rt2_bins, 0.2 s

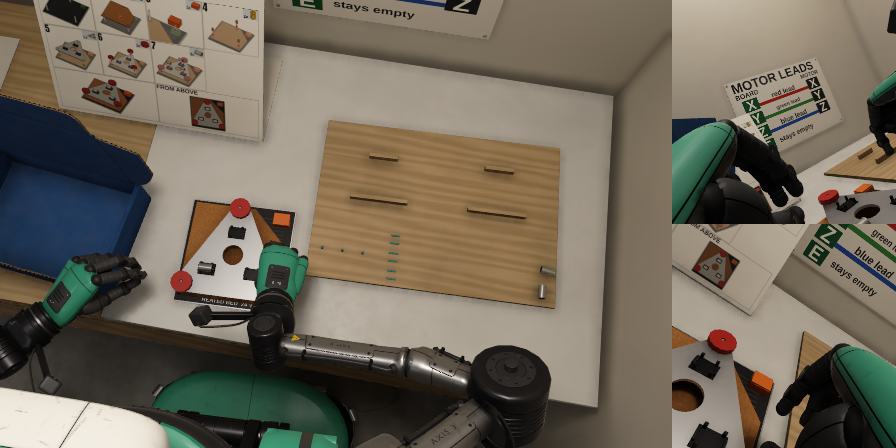R 371 -96 90, 23 11 -97, 97 -5 23, 13, tips 15 27 124, 15 66 125, 7 44 74, -10 41 66, -22 39 59. L 316 121 134, 47 -61 -64, -62 29 -73, 6, tips 15 -36 124, 24 -57 126, 6 -57 125, -10 -40 66, -21 -39 60. Base. Camera 124 -239 1146, 30 4 -95, 12 -99 0

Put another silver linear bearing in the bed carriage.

0 129 92 128 135 124 101 220 128 128 128 128 128 128 128 128 128 128 128 128 128 128 128 128 128 128 128 128 128 240 128 128 128 128 128 128 128 128 128 128 128 128 128 128 128 128 128 128
